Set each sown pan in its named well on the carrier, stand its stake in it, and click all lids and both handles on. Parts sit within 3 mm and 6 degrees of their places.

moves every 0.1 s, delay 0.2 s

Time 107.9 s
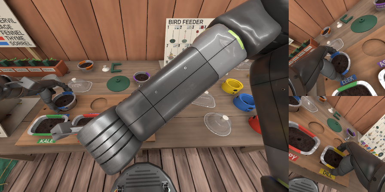C551 R482592290500600502498498600065t515506625i523587625m506585625r490543555l478542550e548514297 L410591315507600499503498400084t515502625i524401625m506405625r490457556l478458550e361555228

Rt500499500i500501500m500501500 L501500499t500501500i500499500m500499500
Rt500499500i500501500m500502500 Lt500501500i500499500m500499500
Rt500498500i500502500m500502500 Lt500501500i500498500m500498500
Rt500498500i500502500m500503500 Lt500501500i500498500m500498500
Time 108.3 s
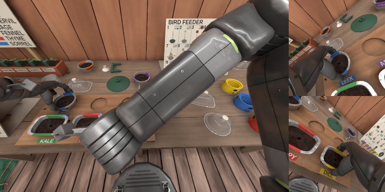C551 R482593290500600502498498600067t514505625i524588625m506585625r490543555l478542550e548514297 L410592315507600499503498400087t515504624i524400624m506404625r490457556l478458550e361555228

Rt501494500i500506500m500507500r500499501l500499501 Lt500505500i500498501m500493500r500501501l500501501
R501499499t501491500i500509500m500511500r500499502l501497503 Lt501507499i500496500m500491500r500501502l501503503
Rt501494500i500506500r500499505l500499504 Lr500501505l500501504
Rr500499504l501498504 Lr500501504l501502504
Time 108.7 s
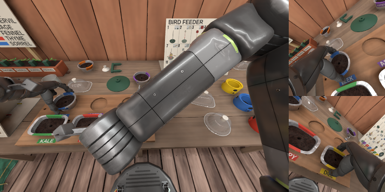C551 R482593290500600502498498600081t515498625i524596625m506593626r490542557l478541552e548515297 L410592315507600499503498400096t515510624i524395624m506397625r490458557l478459552e361555228

Rr500499507l500499505 Lr500501506l501501505
Lr500501505
Rr500499504l500501503 Lr500501505l500499503
Rr500500502l501500502 Lr500500502l500500502
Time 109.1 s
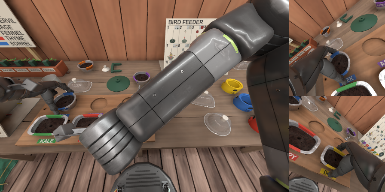C551 R482593290500600502498498600087t515496625i524598625m506598626r490541563l478539557e548515297 L410592315507600499503499400096t515512623i524395624m506394625r490459562l479461557e361555228

Lr500500501
hold
R501492499 L501492499
R501478500 L501480499
R503467509500499501500 L501469507500499500500
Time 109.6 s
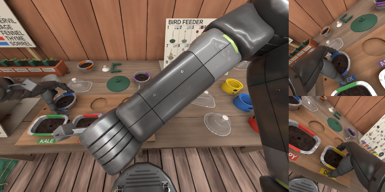C551 R482593290500600502498498600087t515496625i524598625m506598626r490540566l479539559e548514297 L410592315507600499503498400096t515512623i524395624m506394625r490460566l479461559e361555228

R506464525500496500500 L500464521500497500500i500499500
R510471542500493500500t500494499i500503501m500506500 L499470537500495501500
R511483554500491500500t500492498i500505500m500508500e542510503 L498481549500493502500e511486543
R513493560499489500500i500506499e539517505 L497491555500492502500e513486546
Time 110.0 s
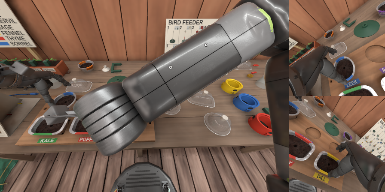C551 R483581296500600502495498600088t515496625i524598625m506598626r490541566l479539559e555512296 L410581320507600499505498400096t515512623i524395624m506394625r490460566l479461559e362553233

R512497561500489500500i500504499e534520505 L496496557501491502500e517488545
R512499560500489500500e528520505 L496498555501491502500
R512500559500489500500 L496499555501491502500
R513499560500489500500 L496498556501491502500
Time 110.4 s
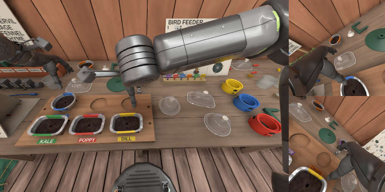C551 R487578318500600501481499598096t515488623i524605625m506606626r490541566l479539559e570517297 L408578341505600499516498401096t515512623i524394624m506394625r490460566l479461559e366548250

R513499560501489500500 L496500556501491502500
R512501559501490500500e506518506 L497500556501491502500
R511504557500490500500 L497500556501491502500
R510509548500491501500 L496501555501492503500
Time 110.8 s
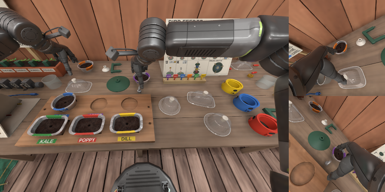C551 R492578342501600500466500594096t515488623i524606624m506606626r490541566l479539559e577525299 L406578363503600499527498404096t515512623i524394624m506394625r490460566l479461559e375545267

R507515533500494501500 L496504553501492503500e545496541
R504514518501497500500 L497509544501493502500
R501508506 L498513530502495502500
L498513515
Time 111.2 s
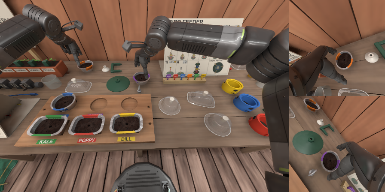C551 R495583359500600499457501590096t515488623i524606624m506606626r490541566l479539559e578532301 L405579384501600499537499407096t515512623i524394624m506394625r490460566l479461559e391544283

L499507505
hold
R501499499
hold
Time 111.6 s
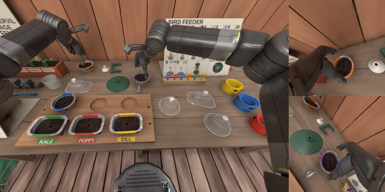C551 R495584360501600500457500590096t515488623i524606624m506606626r490541566l479539559e577534302 L404583390500600500540500408096t515512623i524394624m506394625r490460566l479461559e398545290

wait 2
R500510500500500501500 L500511498500498500500
R500521500 L500522498
R501528500 L500529498499498499500
R501523500e499510503 L501524499
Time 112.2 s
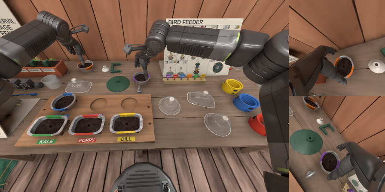C551 R495585360500600500457500590096t515488623i524606624m506606626r490541566l479539559e577534302 L404584390500600501541501409096t515512623i524394624m506394625r490460566l479461559e398546290

R501514499 L501514498
hold
hold
Rt500508502i500498501m500498500 Lt500497501i500506501m500503500
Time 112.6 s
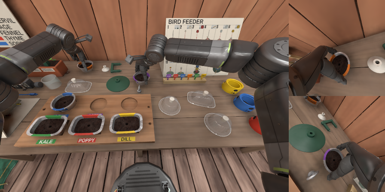C551 R495594360500600500457500590096t515488623i524606624m506606626r490541566l479539559e577538302 L404595389500600500542499409096t515512623i524394624m506394625r490460566l479461559e397550289

Rt500514502i500492501m500492500 Lt500492501i500511501m500508500
Rt500516501i500488501m500489500 Lt500488501i500514501m500512500
Rt500501500i500499500m500489499 Lt499495501i500503500m500512500
Ri499502500m500488500 Lt500500501i500498500m500512500
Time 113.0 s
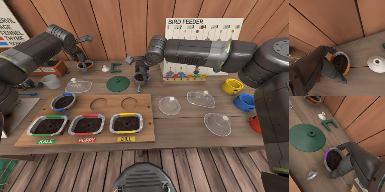C551 R495594360500600500457500590095t515493624i524603625m506603626r490541566l479539559e577538303 L404594389500600500543499409096t516509624i524400625m506397625r490460566l479461559e397550289

Rt500506501i499499501m500499500 Lt500494501i499503501m500499500
Rt500517502i499495502r500500498l500501498 L501498499t501486502i499507501m500499500r500500499l500499499
Rt500522502i500493502m500501500r500500497l500500497 Lt500481502i499509501m501500500r500500497l501500497
Rt500518501m500496500l501500497 Lt500483502i500510501m500506500
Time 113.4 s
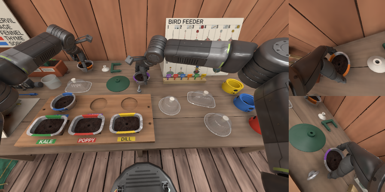C551 R495594360500600500457500590090t515493624i524603625m506593625r490541566l479539559e577538303 L404594389501600500542499409089t515508624i524402625m506408625r490460566l479461559e397550289

Rt500514501i499492502m500494500r500500497l501500497 Lr500500497l501499497
Ri499491502m500493500r500500497 Lt501486501r500500497l501499497
Rt501512501l500500498 Li499510501
Rt501513501r500500497l500500498 Lm500503500r500500497l500500498
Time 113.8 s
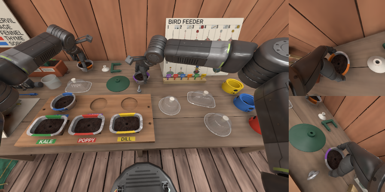C551 R495594360500600500457500590086t515500625i524603625m506597625r490540562l479539555e577538303 L404595389501600500542499409083t514503625i524403625m506407625r490460562l479460556e397550289

hold
Ri499494502r499501497l500501498 Lr500499497l500500498
hold
L501497498
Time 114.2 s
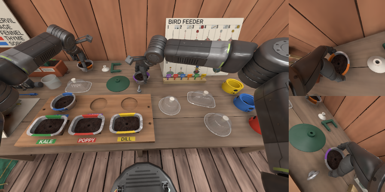C551 R495594360500600500457500590085t515499624i524602625m506596625r491540559l479539553e577538303 L404595389500600500542499409082t515503624i524404625m506408625r490460559l479460553e397550289

Ri500491502m500496500r500501498l500501499 Lt502487502r499499499l500499499
hold
hold
Lr500499499l500499499
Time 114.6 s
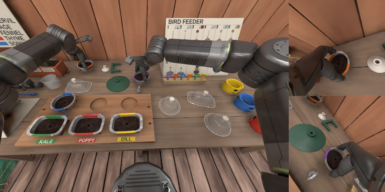C551 R495594360500600500457500590086t515499624i524603625m506595625r490541557l479540552e577538303 L404594389500600500542499409082t515503624i524404625m506408625r490459557l479460552e397550289

Ri499494502r500502499l500501500
R501492499 L501491499
R501479499 L501479499
R500463499 L501464499
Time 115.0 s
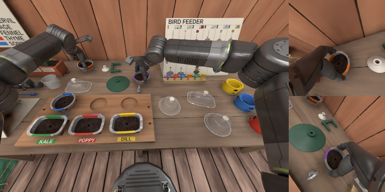C551 R495594360500600500457500590086t515499624i524603625m506596625r490543556l478542551e577538303 L404594389500600499543499409083t516503625i524404625m506408625r490458556l478458551e397550289

R499451497500499501500e497479495 L501453498e510478503
R493451491500494500500 L502451498e512476503
R483461482499487500500 L502459498
R474476475499482500500 L501474498500500501500
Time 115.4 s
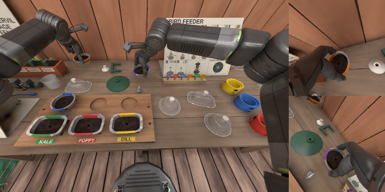C551 R494578359499600500454500589085t515499624i524603625m506595625r490544555l478542551e577531301 L404578389501600500542500409083t516503625i524404625m506408625r490458556l478458551e399542290

R471489472499480500500 L501487499
R470496471499480500500
R470498471499480500500
R470499471499480500500
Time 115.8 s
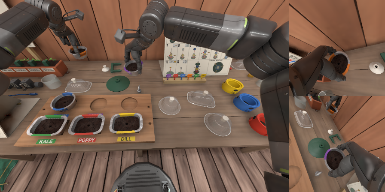C551 R485572350500600499436501577086t515499624i524603625m506596625r490544555l478542551e574530301 L404572389500600500542500409083t516503625i524404625m506408625r490458556l478458551e401540290

R471499471499480500500e483506505
R471499471498480500500e480505505
R471499471498479501500e479506505
R470499471499479501500 L501499499
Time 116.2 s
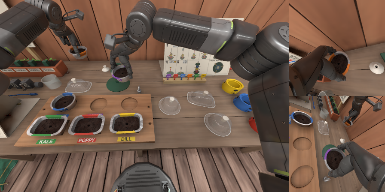C551 R471572338501600497416503554085t515499624i524603625m506596625r490544555l478542551e566532303 L404572389500600500542500409083t516503625i524404625m506408625r490458556l478458551e401540290

R470498471499480501500
R470499470499480500500
R471499471499480500500
R471501471499480500500
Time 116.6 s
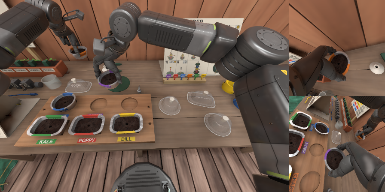C551 R461572329502600496406503533085t515499624i524603625m506596625r490544555l478542551e560534305 L404572389500600500543500409083t516503625i524404625m506408625r490458556l478458551e401540290

R472506472499481500500
R477513477499484500500 Lt500487501r500499500
R484519484499489501500e484513501
R493517491499494501500e493509501
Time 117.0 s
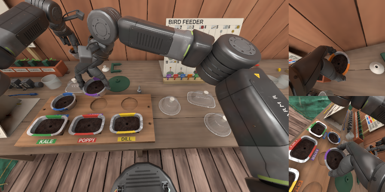C551 R450574318503600495400504507085t515499624i524603625m506596625r490544555l478542551e549538306 L404572389500600500543500409083t516503625i524404625m506408625r490458556l478458551e402540290

R498509495e497506501
R501502498
hold
hold
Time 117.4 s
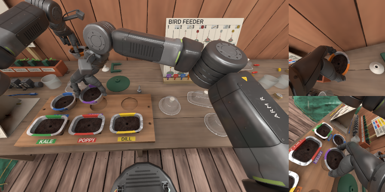C551 R446580315503600494400503499085t515499624i524603625m506596625r490544555l478542551e545541306 L404572389500600500542500409082t515503624i524404625m506408625r490457556l478458551e402539290

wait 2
R503506500497500501500
R504514500494501502500t500512501i498492502m501496501
R504520501493501503500
R504521500494500503500
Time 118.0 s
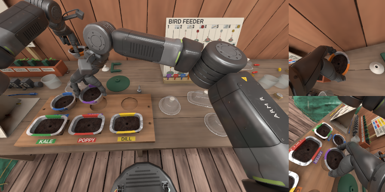C551 R447581315502600492400502499085t515499624i524603625m506596625r490544555l478542551e546544307 L404572389500600500543500409082t515503624i524404625m506408625r490457556l478458551e402539290

R503520499
R502516499
R501509499
Rt500509501i499495501
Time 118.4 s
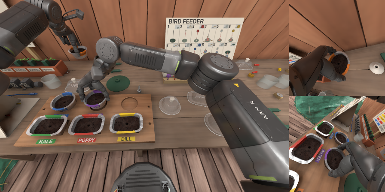C551 R447589315500599485400499499085t515499624i523602625m507596626r490544555l478542551e547550307 L404572389500600500542500409082t515503624i524404625m506408625r490457556l478458551e402539290

Rt500503500i500498500m500499500
R501499499t500499500i500501500m500501500
Rt500499500m500502500
Rt500498500i500502500m500503500
